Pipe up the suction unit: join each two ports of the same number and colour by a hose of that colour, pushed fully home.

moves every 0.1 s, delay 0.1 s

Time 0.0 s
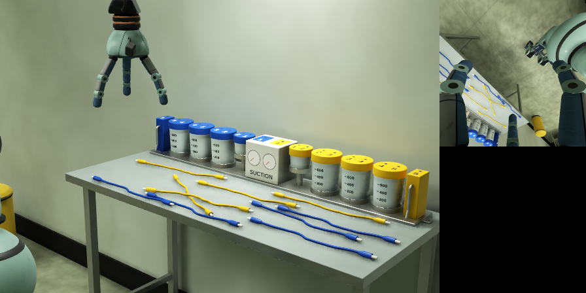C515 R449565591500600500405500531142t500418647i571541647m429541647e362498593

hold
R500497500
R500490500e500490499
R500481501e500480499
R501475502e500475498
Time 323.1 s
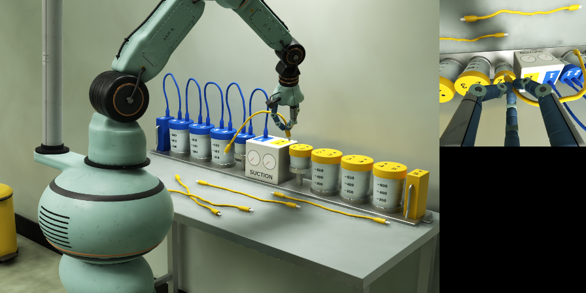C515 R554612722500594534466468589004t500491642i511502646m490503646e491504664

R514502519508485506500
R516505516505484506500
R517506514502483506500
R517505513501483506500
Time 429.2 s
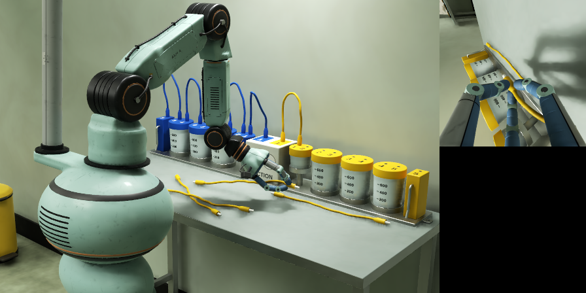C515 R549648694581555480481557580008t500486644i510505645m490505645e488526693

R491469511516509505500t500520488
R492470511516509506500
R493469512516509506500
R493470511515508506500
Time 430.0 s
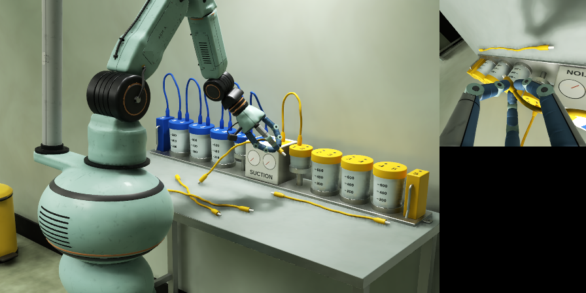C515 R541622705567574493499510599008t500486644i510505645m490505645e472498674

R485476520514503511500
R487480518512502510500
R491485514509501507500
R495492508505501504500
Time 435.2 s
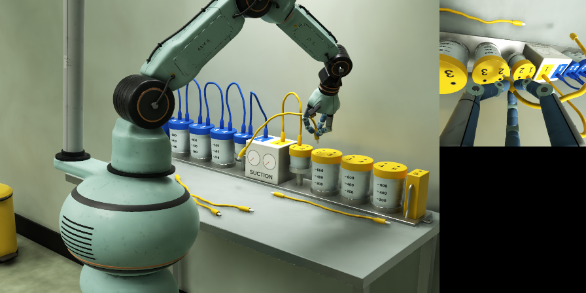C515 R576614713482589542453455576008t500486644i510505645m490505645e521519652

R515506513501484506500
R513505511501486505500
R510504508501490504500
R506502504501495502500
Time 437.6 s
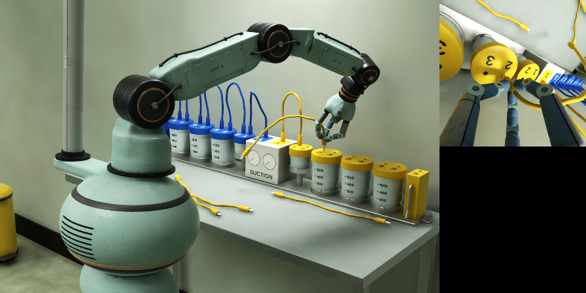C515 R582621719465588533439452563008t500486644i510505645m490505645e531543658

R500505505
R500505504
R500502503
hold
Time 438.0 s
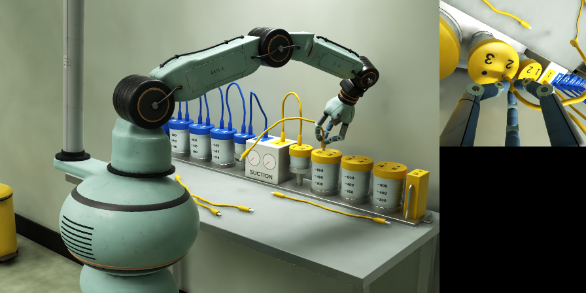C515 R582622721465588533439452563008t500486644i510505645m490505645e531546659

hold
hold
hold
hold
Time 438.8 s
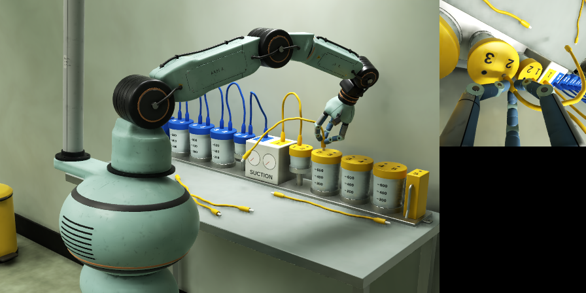C515 R582622721465588533439452563008t500486644i510505645m490505645e531546659

hold
hold
hold
R500502500
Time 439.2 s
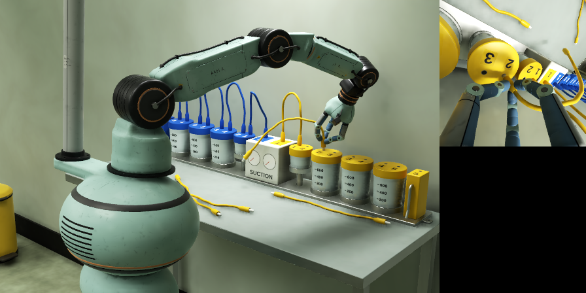C515 R582622721465588533439452563008t500486644i510505645m490505645e531546659

R500504499
R501504499501501502500
R502504499502501505500
R503505499502500507500
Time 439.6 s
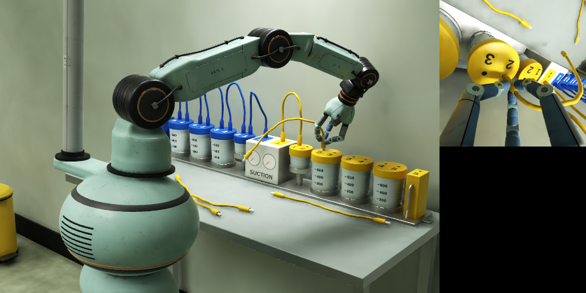C515 R582623721463587534441450563008t500486644i510505645m490505645e533548658

R503505499502500507500
R502504499
hold
hold
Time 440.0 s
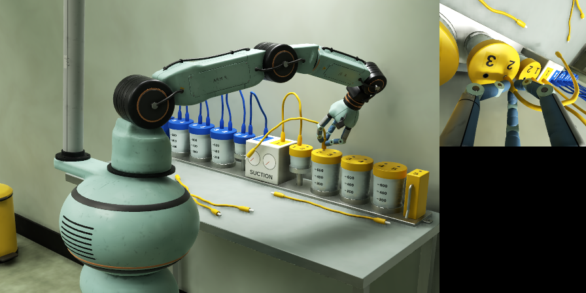C515 R583624720457583536444445562008t500486644i510505645m490505645e535555658

hold
hold
hold
R500502500t500525483i465480467m534481468
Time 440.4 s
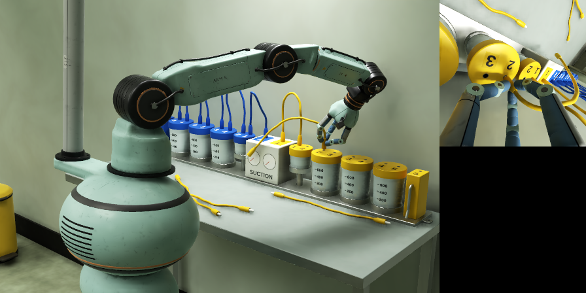C515 R583624720457583536444445562008t500487644i510505645m490505645e535555658

R500505500t500531477i460478457m539478458
R500508500i459477456m540478457
R500510500t500531477i459477455m540477456
R500512500
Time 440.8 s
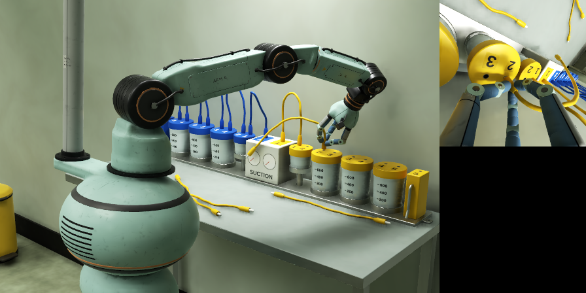C515 R583624720457583536444445562007t500488643i510506645m491506645e535556658

R500513500
R500512501
R500512501
R500514501
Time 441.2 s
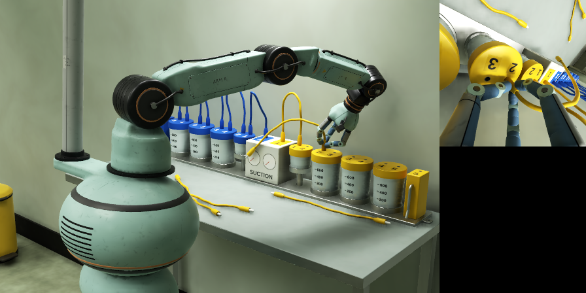C515 R583626720457583536444444562007t500489642i510507645m491507645e535557658

R500515501
R500515502
R500516502
hold
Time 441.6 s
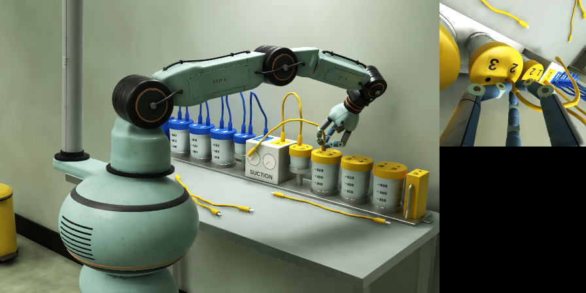C515 R583626720457583537444444562007t500490642i510508645m491508645e535558657

R499516502
hold
hold
hold
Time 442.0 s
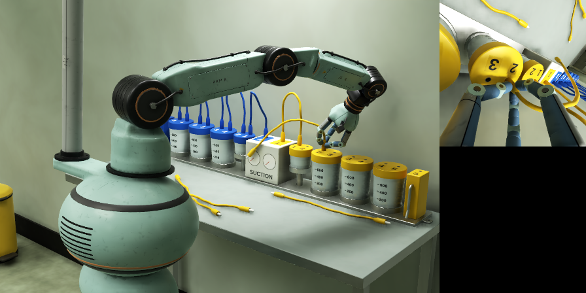C515 R583626720457583537444444561007t500490642i510508645m491508645e535557657

hold
hold
R499507502t500519487i469481474m530481475
R499499502t500505498i491495496m508495496
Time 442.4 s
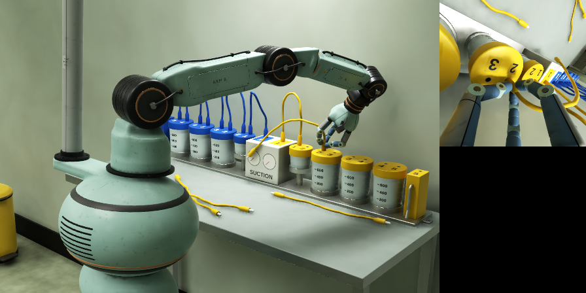C515 R583626720457583536445444562007t500490642i510507646m491508645e535557657

R500499502t500499500i501501500m499501500
R500499502t500497500i502503500m498503500
R500496501t500494500i507505500m493505500
R500493501t500486502i512507500m487507501
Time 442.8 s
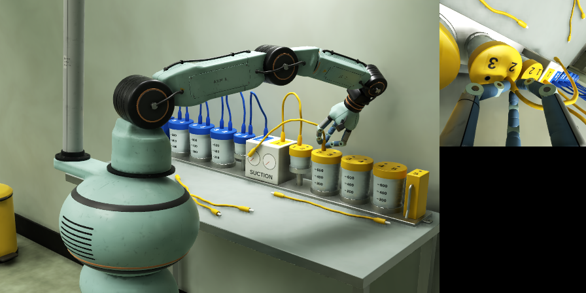C515 R583625720457583536445445562015t500485643i514509646m488510645e535556658

R498490499500499500500t500484503i511505500m489504501
R495488498t500491502i506503500
R489489498500498498500t500498501i502500500
R484491499500497497500
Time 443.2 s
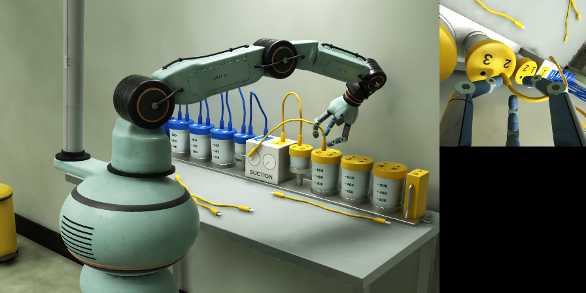C515 R581620720458583535443445561039t500472646i523514646m477514646e533548657

R480492501500497497500t500501501m499500500
R480494502499497497500
R481496505499497497500
R482497508500497498500
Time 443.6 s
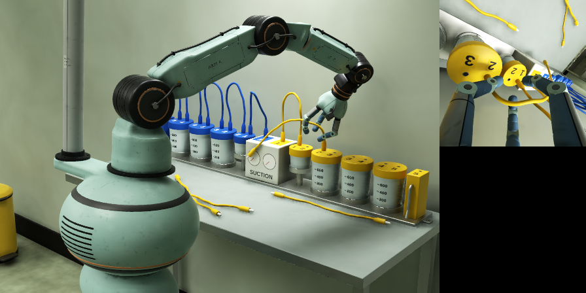C515 R573617721460585533438448559038t500473647i524513646m477514646e527535659

R486498507500498498500
R490498505500498498500
hold
hold
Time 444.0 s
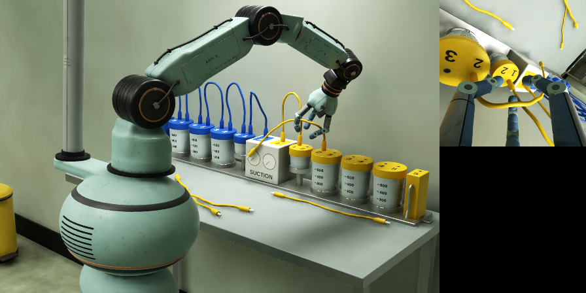C515 R568616724461586532435450557038t500473647i524513646m477514646e524531660

hold
hold
R499500500t500510500i506504500m508495500
Rt500517500m511493501
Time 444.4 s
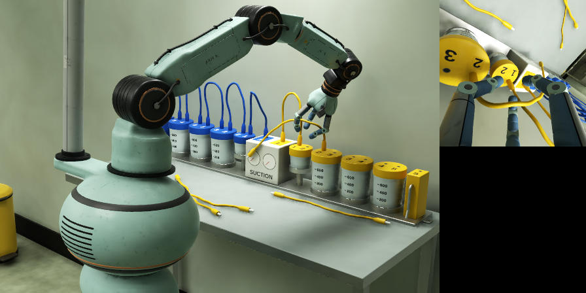C515 R568616724461586532435450557037t500475647i525514646m478513646e524531660

Rm512493501
Rm510494500
hold
hold
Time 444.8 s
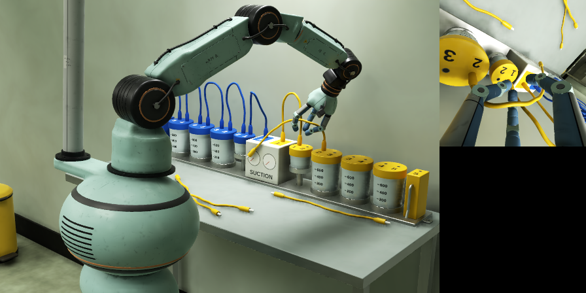C515 R568616724461586532435450557021t500490647i530517646m490506647e524531660

hold
hold
hold
R493498498500499499500
R486496496499497498500
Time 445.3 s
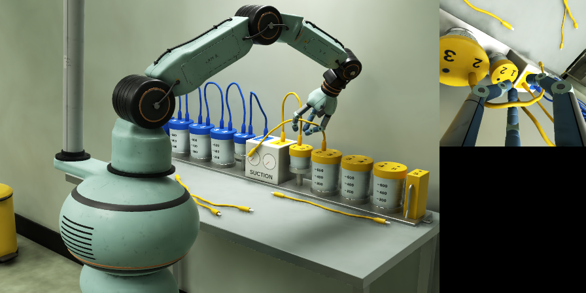C515 R567616723461586532434450556020t500490647i530517646m492505647e523529660

R480493495499496496500
R476494494500495495500
R474496494500495495500
R473499495500495496500
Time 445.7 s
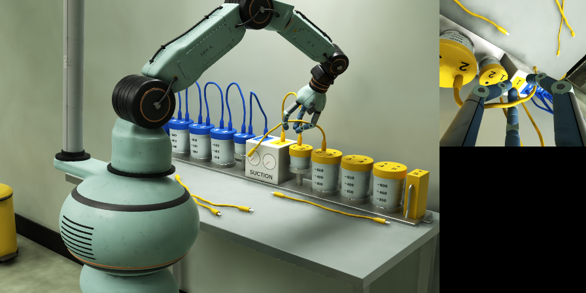C515 R557614721465589529428455552020t500490647i530517646m491504647e516518658

R473503498500495496500
R474506499499495496500
R475508499499495496500
R476510499500496496500
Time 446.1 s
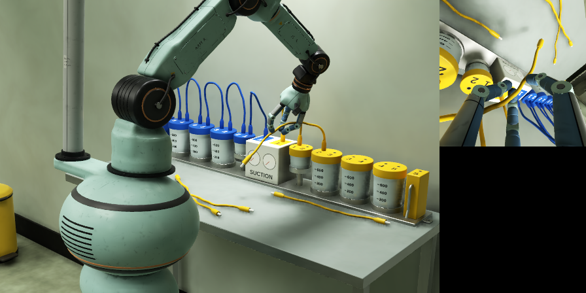C515 R546616720469591526421460547020t500490647i530517646m492505647e509511659

R477512498500497496500
R477514498500497497500
R478515499500497498500
R479517499
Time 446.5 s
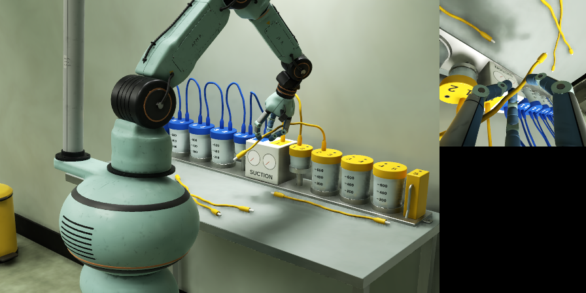C515 R536622720472593525417464543020t500490647i530517646m492505647e504508660

R481517498499499499500
R481517498
R485513499500500500500
R490510499
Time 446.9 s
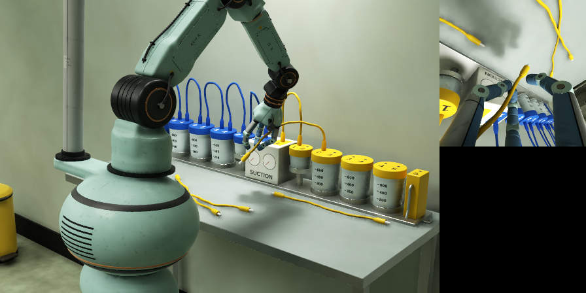C515 R528629719473593524417465542020t500490647i530517646m492505647e502508662

R495506500
R498502500
hold
hold
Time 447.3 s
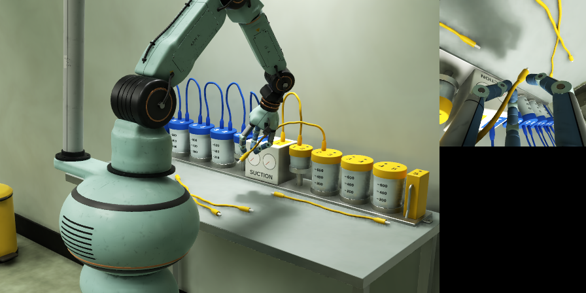C515 R527631719473593525417464542020t500490647i530517646m492505647e502508662

R500500500
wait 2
R498502500500500501500
R497505500499499503500
R496507501499499504500
R495508501499499504500
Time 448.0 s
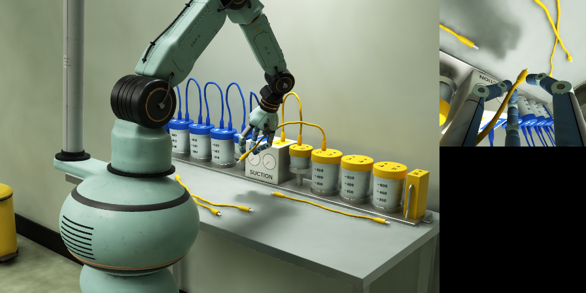C515 R526632719470592523417462542020t500490647i530517646m492505647e503510663

R494508501498499505500
R494508501498499505500
R496507501499499503500
R497505500500500502500
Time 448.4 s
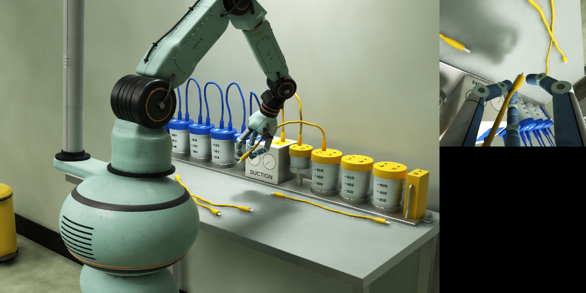C515 R523635720464591521419458542020t500490647i530517646m492505647e505514666

R499502500500500502500
hold
R500500500
hold
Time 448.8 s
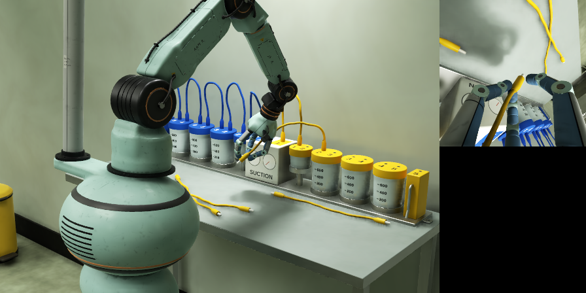C515 R523636720462590521420456542020t500490647i530517646m492505647e506515666

hold
R502499500499500504500t500495500i490494501m495503500
R504498500498499508500
R503499500499499507500i490494500
R500499500i492495500m499501500
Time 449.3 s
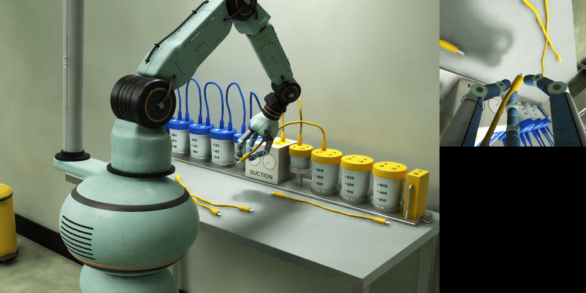C515 R524636720455587519423452542020t500486647i522513647m488507647e509518666

R499499499t500504498i496498497m505498497
R499499499t500500499i496497500m500501500
R500499499t500499500i496497500m499501500
R500499499t500501500i499499500m500499500
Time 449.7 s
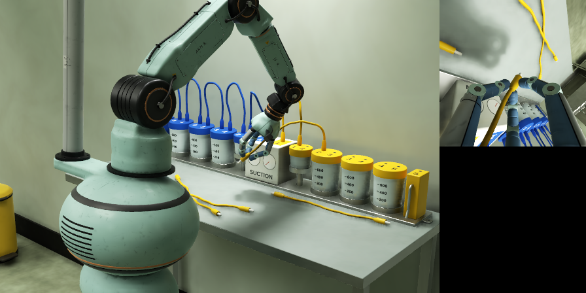C515 R523635719454587519424451541015t500486646i517510647m489507646e509518666

Rt500509496i492495495m510494495
Rt500515493i486492491m516490490
Rt500509496i491494495m509495495
Rt500505497i494495496m504497497
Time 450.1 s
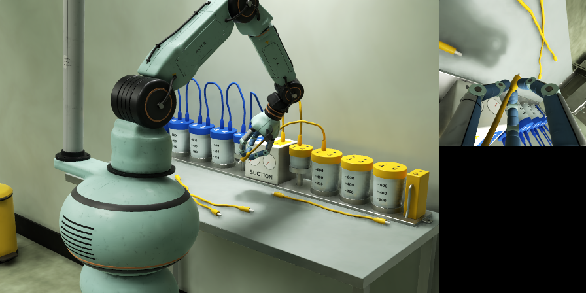C515 R523635719454587519424451541009t500488645i514509645m493504644e509517666

Rt500504498i495495497m502498499
Rt500503498i496496497m502499499
Rt500507497i492494496m505497497
Rt500516491i482488488m516491489
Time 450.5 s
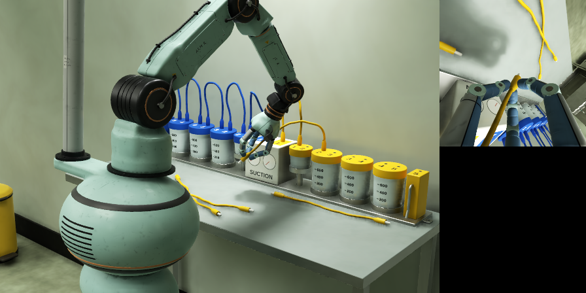C515 R523635719454587519424451541010t500487645i515509645m492504644e509517666

Rt500525484i471482477m526485477
Rt500525483i470481475m526484476
Rm525485478
hold
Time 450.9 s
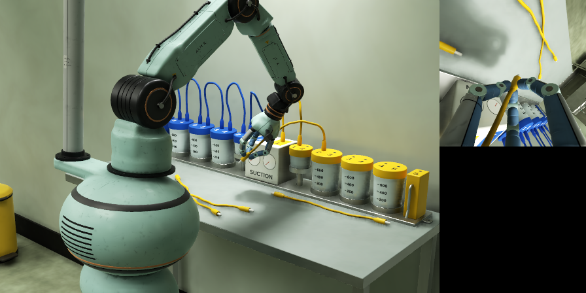C515 R523635719454587519424451541007t500489644i514509645m495503643e509517666

hold
Ri470480475m524485479
hold
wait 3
Rt500501504i501500497m495503502
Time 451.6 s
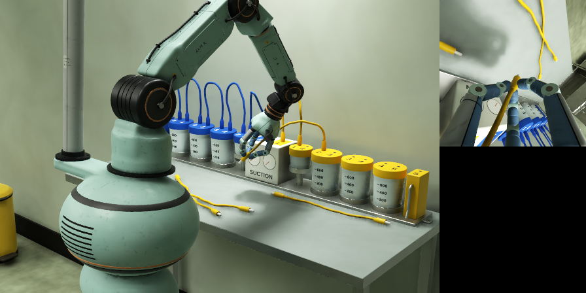C515 R523635719454587519424451541006t500490644i515509645m495503643e509517666

Rt500503504i510506497m492505503
Rt500507503i511506497m490506503
Rt500505502i511506497m493504502
Rt500501500i511506501m501499500
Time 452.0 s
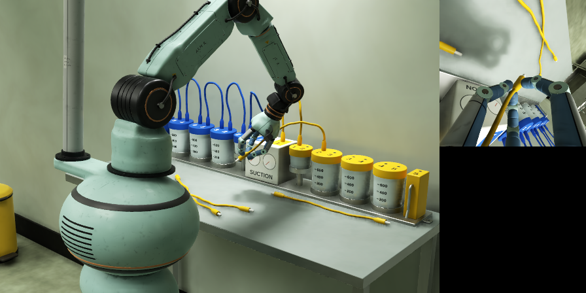C515 R523635719454587519424451541018t500494649i524514642m486509646e509517666

Rt500497499i505503503m505497499
Rt500497497i501500503m506497498
Rt500497498i498499502
Rm502499499
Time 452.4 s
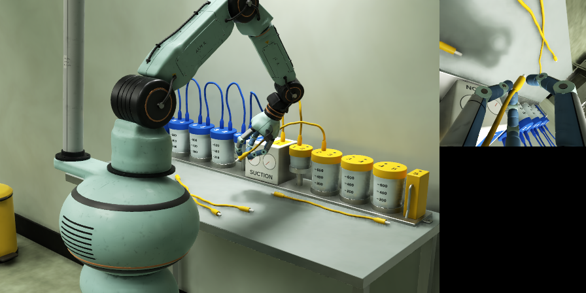C515 R523635719454587519424451541019t500491647i529517644m491506644e509517666

Ri498499501
hold
hold
R499501500500501502500
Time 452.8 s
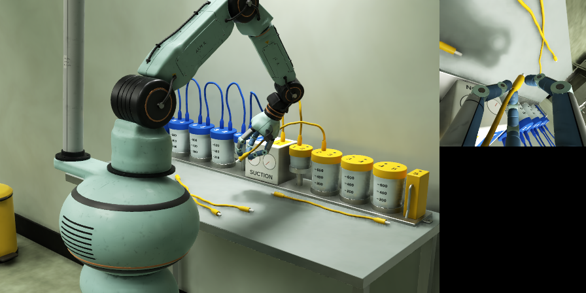C515 R523635719454587519424451541018t500490647i527516645m492506644e509517666

R498502501501501503500
R497504501501502504500
R497504501501502505500
R498504501501501504500
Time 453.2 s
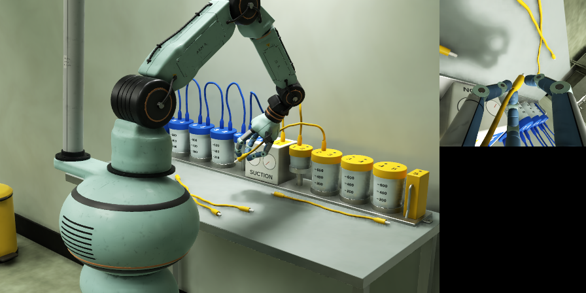C515 R522636720450584522428446543018t500490647i527516645m492506644e510519666

R499503501501501503500
hold
hold
hold
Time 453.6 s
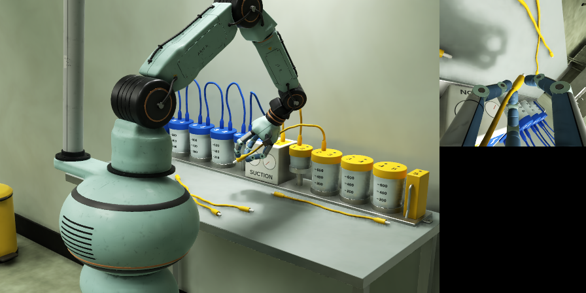C515 R522637720448582523429443543018t500490647i527516645m492506644e511521667

Rt500495500i498498501m495502503
hold
Ri498499501
hold
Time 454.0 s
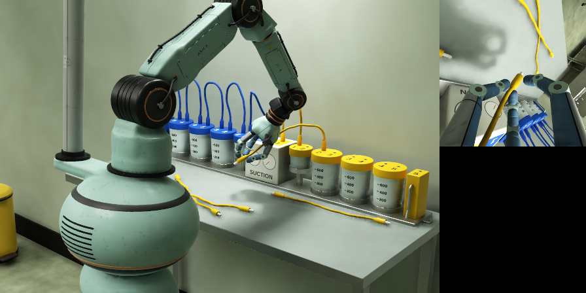C515 R522637720448582523429444543023t500485647i525514646m488507647e511521667

hold
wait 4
Rt500505500i503502500m504497500
hold
hold
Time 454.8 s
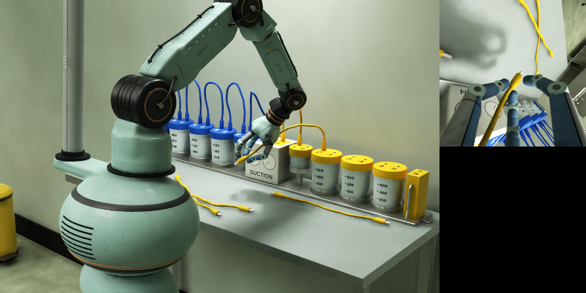C515 R522637720448582523429444543022t500487647i526515647m488506647e511521667

hold
hold
hold
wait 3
R499500500497502500500
